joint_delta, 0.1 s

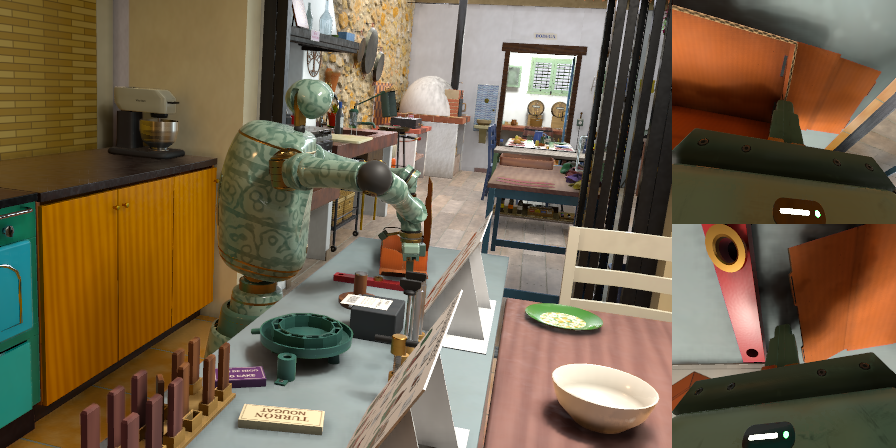R joints 112 44 -122 112 -117 74 -130, 480 -219 800, 6 0 -100, 6 100 0, 0. L joints 83 41 -75 107 117 -120 100, 497 186 850, 1 1 -100, 6 100 1, 0. Torso joints 231. Base. Camera 227 -2148 1372, 1 98 -21, 100 0 7

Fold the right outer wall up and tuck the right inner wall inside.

R499512511513495485515500 L483496500489483509487500 T499
